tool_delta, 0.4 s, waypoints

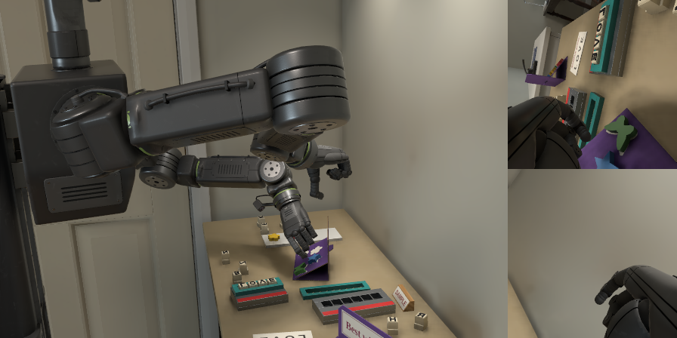R 139 355 1056, 29 93 23, 74 -37 56, 40, tips 13 3 97, 13 76 98, 5 37 62, -9 34 56, -18 33 50. L 98 559 1194, 50 87 -6, 13 -1 99, 20, tips 14 -16 91, 14 -62 92, 5 -37 62, -8 -33 54, -18 -33 49. Base. Camera 1408, -1 28 96, 100 4 0

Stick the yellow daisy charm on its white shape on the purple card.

R500500500500500500499t500500501i500500500m500500500r500500500l500500500 L496498485500496490501t499501500i499499500m500500499r500499500l500500501 B500500500
